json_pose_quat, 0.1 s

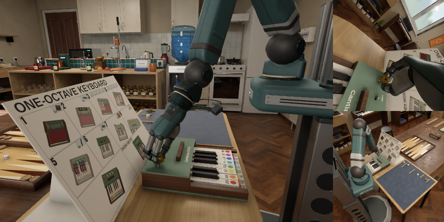R 361 400 84, 27 -8 -96, 28 96 0, 16, tips 15 33 123, 24 67 125, 6 61 125. Base. Camera 163 828 341, 37 -89 -28, -93 -38 -1
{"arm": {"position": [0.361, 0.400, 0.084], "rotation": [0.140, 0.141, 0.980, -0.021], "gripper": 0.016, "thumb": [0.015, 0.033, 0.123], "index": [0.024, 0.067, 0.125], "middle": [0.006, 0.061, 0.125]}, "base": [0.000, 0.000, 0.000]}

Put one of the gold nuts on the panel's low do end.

{"arm": {"position": [0.361, 0.400, 0.080], "rotation": [0.139, 0.140, 0.980, -0.020], "gripper": 0.001, "thumb": [0.015, 0.047, 0.119], "index": [0.023, 0.060, 0.123], "middle": [0.006, 0.052, 0.122]}}
